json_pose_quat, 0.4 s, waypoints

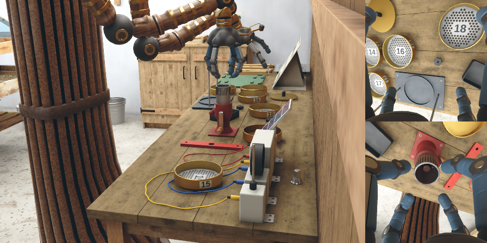R 435 322 254, 0 0 -100, -14 -99 0, 76, tips 0 -48 179, 47 0 179, 0 47 179, -47 0 179. L 415 672 239, 27 34 -90, 81 -58 2, 195, tips 0 110 179, 110 0 179, 0 -110 179, -110 0 179. Camera 1098 -1181 555, -48 83 -29, 87 49 -4
{"right": {"position": [0.435, 0.322, 0.254], "rotation": [0.001, -0.998, 0.071, -0.001], "gripper": 0.076, "thumb": [0.000, -0.048, 0.179], "index": [0.047, 0.000, 0.179], "middle": [0.000, 0.047, 0.179], "ring": [-0.047, 0.000, 0.179]}, "left": {"position": [0.415, 0.672, 0.239], "rotation": [0.092, -0.866, -0.449, -0.201], "gripper": 0.195, "thumb": [0.000, 0.110, 0.179], "index": [0.110, 0.000, 0.179], "middle": [0.000, -0.110, 0.179], "ring": [-0.110, 0.000, 0.179]}}

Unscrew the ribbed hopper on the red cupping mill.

{"right": {"position": [0.433, 0.319, 0.239], "gripper": 0.063, "thumb": [0.000, -0.043, 0.178], "index": [0.042, 0.000, 0.178], "middle": [0.000, 0.042, 0.178], "ring": [-0.042, 0.000, 0.178]}, "left": {"position": [0.415, 0.673, 0.238]}}
